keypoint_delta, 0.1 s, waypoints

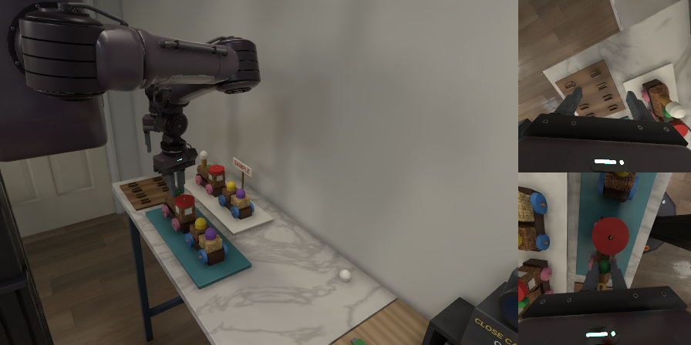R -221 495 889, 0 100 0, -64 0 -77, 20. L -325 470 1145, 0 100 -1, 100 0 9, 80. Base. Camera 604, 2 43 90, 100 -4 0

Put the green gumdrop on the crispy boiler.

R499507499499500497504501504 L500500500499500500499500501 B500500500
